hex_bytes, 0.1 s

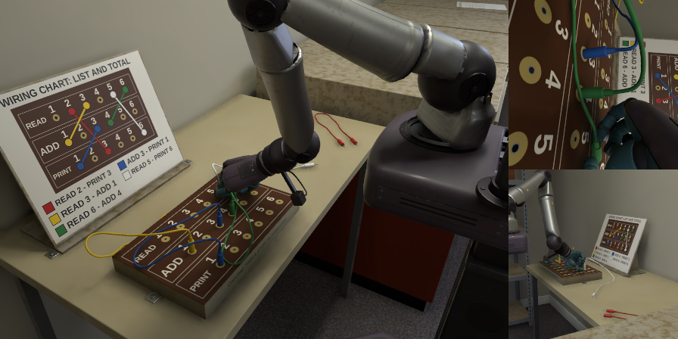R -50 570 819, -22 78 59, -93 0 -36, 7, tips 17 31 106, 18 63 108, 6 44 74, -10 40 66, -21 39 60. Base. Camera 612, 0 52 85, 100 0 0

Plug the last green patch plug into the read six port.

800800800800800800ED0800800800800800800800800800800800800800800800800800800
